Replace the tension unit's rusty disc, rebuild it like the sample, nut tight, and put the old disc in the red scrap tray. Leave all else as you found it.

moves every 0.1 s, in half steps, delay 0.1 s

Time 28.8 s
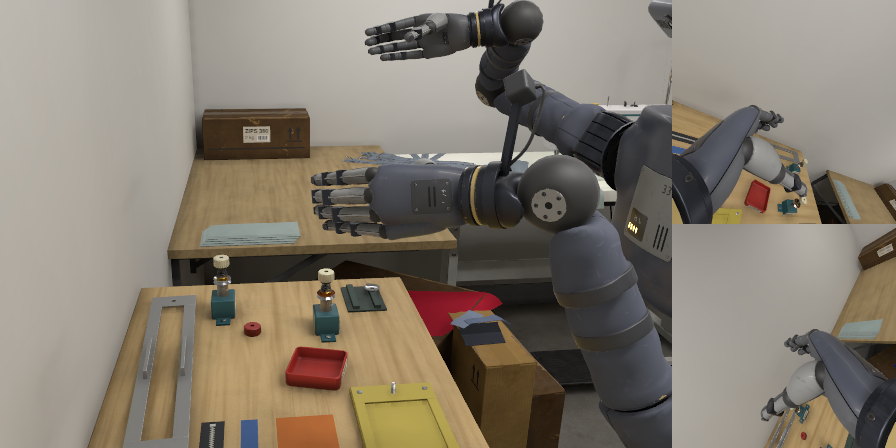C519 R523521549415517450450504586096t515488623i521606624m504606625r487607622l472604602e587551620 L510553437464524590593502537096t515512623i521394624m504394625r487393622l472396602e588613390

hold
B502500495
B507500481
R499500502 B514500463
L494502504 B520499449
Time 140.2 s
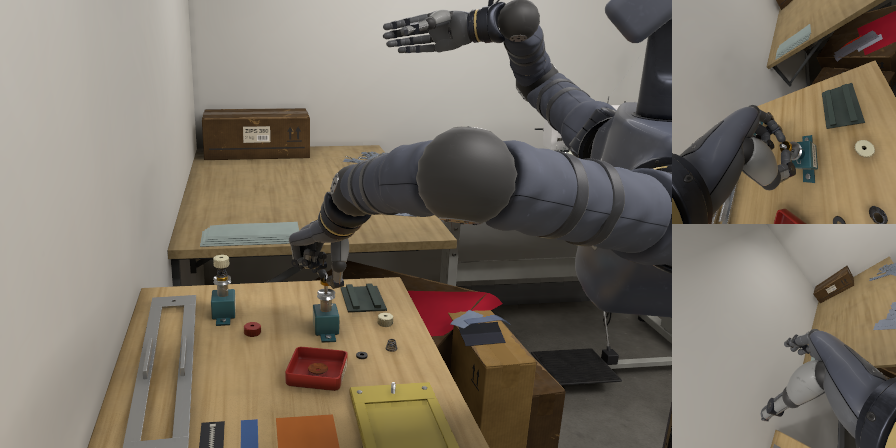C519 R530521586404517479480504598096t515488623i521606624m504606625r487607622l472604602e612550633 L497617505498600504552504415006t518469607i518440608m507456567r490458559l478460554e531545409

L500514500
hold
hold
hold
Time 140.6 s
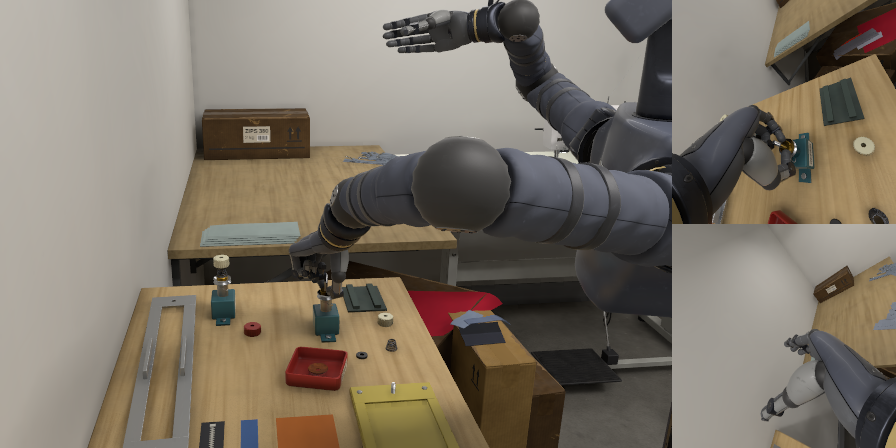C519 R530521586404517479480504598096t515488623i521606624m504606625r487607622l472604602e612550633 L497620505498600504552505415006t518469607i518440608m507456567r490458559l478460554e531546409

Li500502500
Lt500500501i500501500
Lt500502500i500498500
Lt500504500i500497499
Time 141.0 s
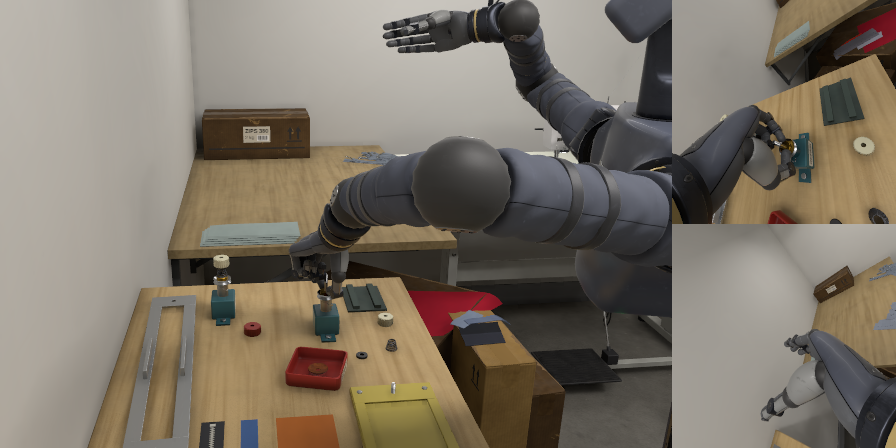C519 R530521586404517479480504598096t515488623i521606624m504606625r487607622l472604602e612550633 L497620505498600504552505415006t518469607i518440608m507456567r490458559l478460554e531546409

Lt500505500i500495499
Lt500503500i499494500m500500504r500500502l500501502
Li499496500m500500506l501501504
Lm500500506
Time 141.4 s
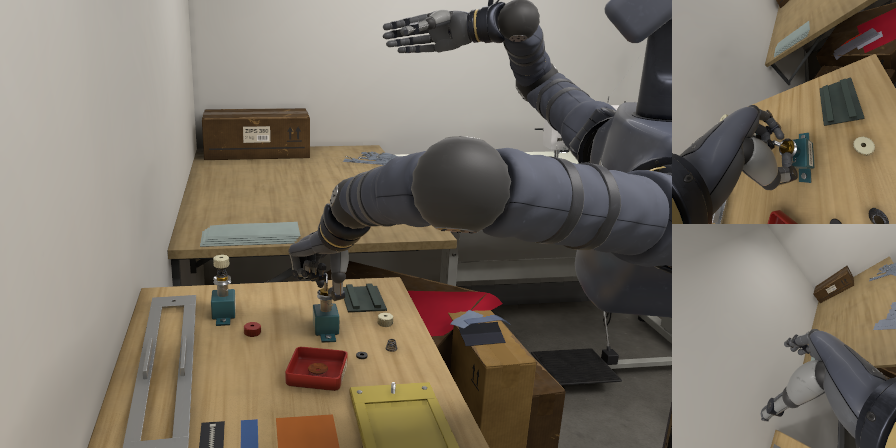C519 R530521586404517479480504598096t515488623i521606624m504606625r487607622l472604602e612550633 L497620505498600504552505415014t518474607i518433608m507457570r490459560l478461556e531546409

L500492500r500500502l501500503
L500480500m500500502l500500502
L502462501r500500502l500500502
L502442501r500500502e512470496
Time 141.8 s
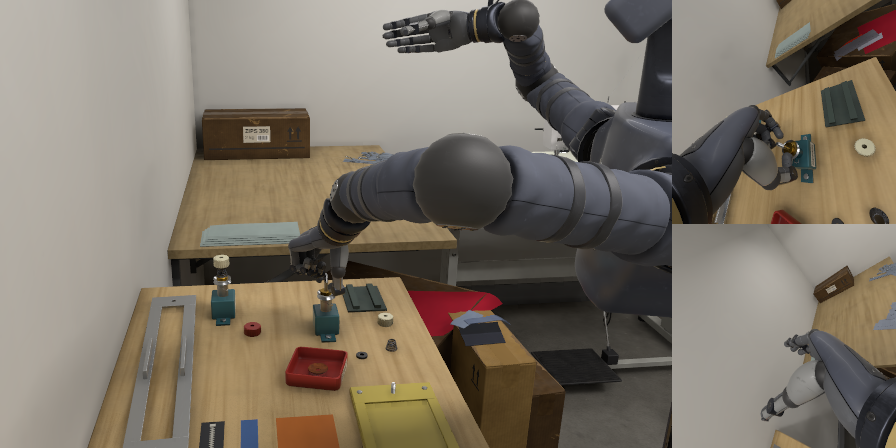C519 R529521586404517479480504598096t515488623i521606624m504606625r487607622l472604602e612550633 L497615505498600504552505415014t518474607i517433608m507457574r490459563l479461559e532544409

L500440500r500500502e512470496
L500454500e510480495
L500472500r500501501
Lr500501501
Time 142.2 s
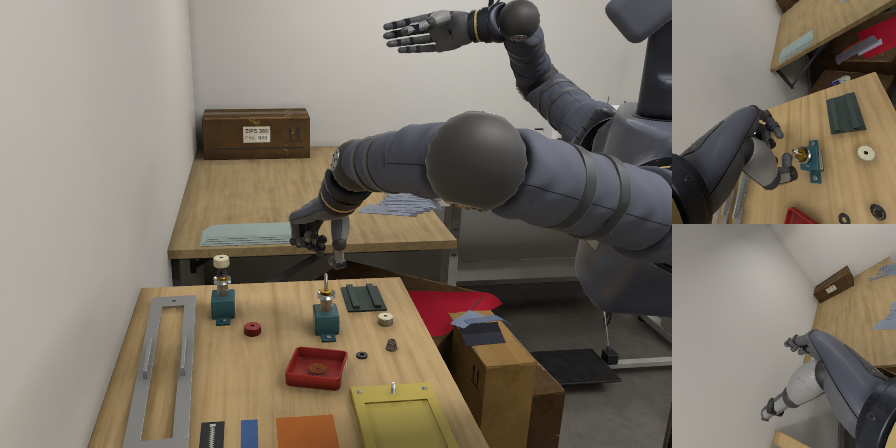C519 R530521586404517479480504598096t515488623i521606624m504606625r487607622l472604602e612550633 L497605505497600504552505415014t518474607i517433608m507457574r490459565l479461560e534539408

hold
Lr500500501
Lr500500501
Li500499502
Lt500506508i498491511
Lt500519516i497477517
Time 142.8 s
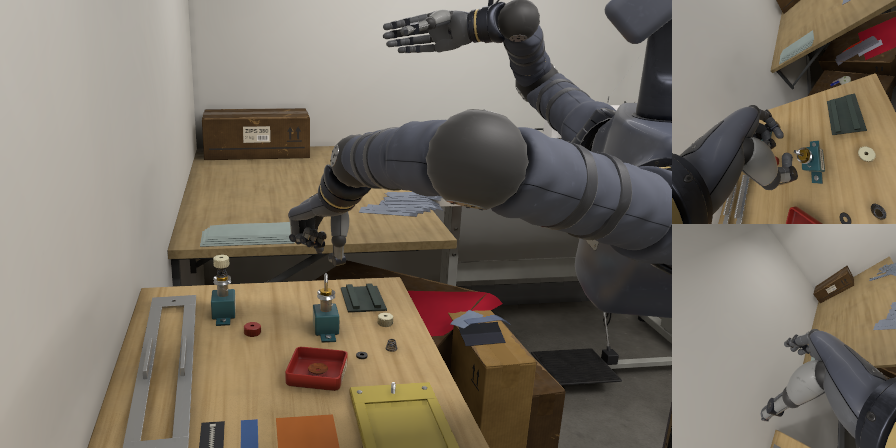C519 R530521586404517479480504598096t515488623i521606624m504606625r487607622l472604602e612550633 L497605505498600504552505415017t518475609i517430612m507456574r490460566l479461560e534539408

Lt499530516i498470513
Lt500530507i500476504
Lt498518500i501486499
Lt498509498
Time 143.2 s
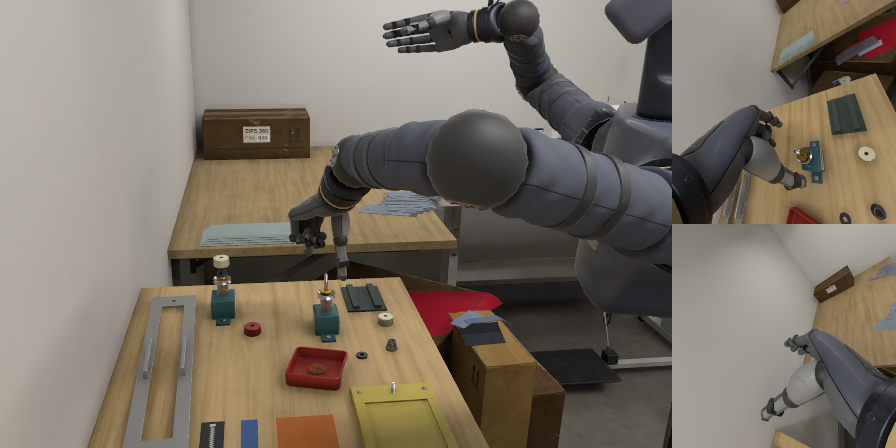C519 R530521586404517479480504598096t515488623i521606624m504606625r487607622l472604602e612550633 L497605505498600504552505415067t517508624i515397624m507456574r490460566l479461560e534539408

Li500497499
hold
hold
hold
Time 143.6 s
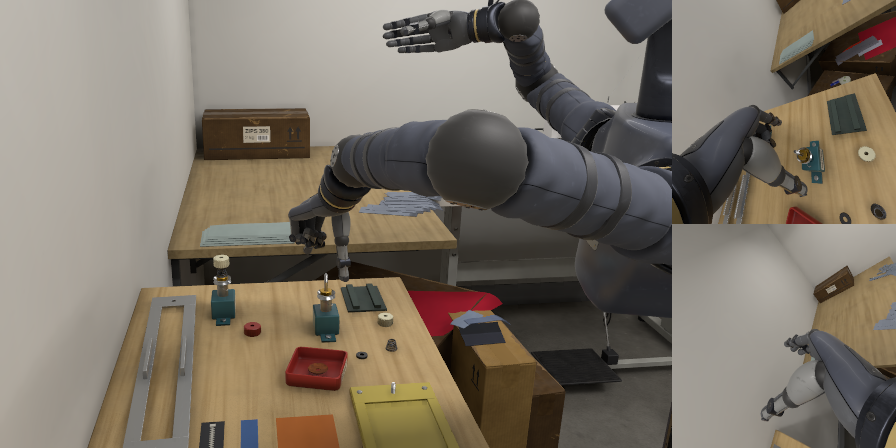C519 R530521586404517479480504598096t515488623i521606624m504606625r487607622l472604602e612550633 L497605505498600504552505415070t515512623i515397625m507456574r490460566l479461560e534539408

hold
L501494498501500498500t500489502i500506501
L503488497501500496500t500483502i500512501
L509488492504500495500t500485501i500510500
L517490489504500493500t500489500i500506499
